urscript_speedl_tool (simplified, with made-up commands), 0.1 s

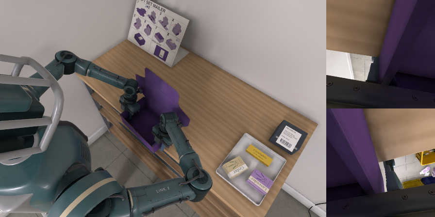R -31 950 395, -20 96 -19, 70 1 -71, 21. L -203 948 570, -19 96 -19, 69 -1 -73, 9. Base. Camera 1811, -1 84 55, 100 2 0

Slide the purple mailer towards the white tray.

right: speedl(in_tool([0.003, -0.001, 0.013, 0.00, 0.00, 0.00]), a=5)
right: rq_move(214)
left: speedl(in_tool([0.000, 0.000, 0.000, 0.00, 0.00, 0.00]), a=5)
left: rq_move(255)
set_base([0.000, 0.000, 0.00])
